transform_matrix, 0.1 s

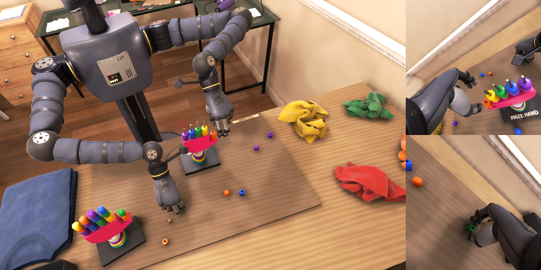R 629 -22 29, 5 0 -100, 99 -11 5, 14, tips 15 32 124, 24 60 126, 7 60 125, -10 41 66, -21 39 59. L 531 213 202, 4 -4 -100, -100 5 -4, 46, tips 15 -16 125, 24 -77 125, 6 -77 125, -10 -41 60, -21 -39 55. Base. Camera 995 -27 811, -59 23 -77, 48 87 -10
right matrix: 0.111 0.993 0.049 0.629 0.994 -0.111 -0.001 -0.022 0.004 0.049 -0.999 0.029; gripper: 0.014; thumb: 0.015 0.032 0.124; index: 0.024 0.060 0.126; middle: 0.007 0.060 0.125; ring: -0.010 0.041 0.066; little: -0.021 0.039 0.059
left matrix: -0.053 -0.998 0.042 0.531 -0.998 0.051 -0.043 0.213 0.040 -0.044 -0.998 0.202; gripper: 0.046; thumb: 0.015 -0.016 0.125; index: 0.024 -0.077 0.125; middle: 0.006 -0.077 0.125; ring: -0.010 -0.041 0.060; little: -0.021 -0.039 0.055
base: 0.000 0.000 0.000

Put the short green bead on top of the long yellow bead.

right matrix: 0.111 0.993 0.049 0.629 0.994 -0.111 -0.002 -0.022 0.004 0.049 -0.999 0.032; gripper: 0.000; thumb: 0.017 0.047 0.119; index: 0.023 0.053 0.123; middle: 0.006 0.054 0.122; ring: -0.010 0.041 0.063; little: -0.020 0.039 0.056
left matrix: -0.105 -0.993 0.046 0.573 -0.994 0.103 -0.039 0.228 0.034 -0.050 -0.998 0.206; gripper: 0.049; thumb: 0.015 -0.015 0.125; index: 0.024 -0.078 0.126; middle: 0.006 -0.079 0.125; ring: -0.010 -0.041 0.062; little: -0.021 -0.039 0.059
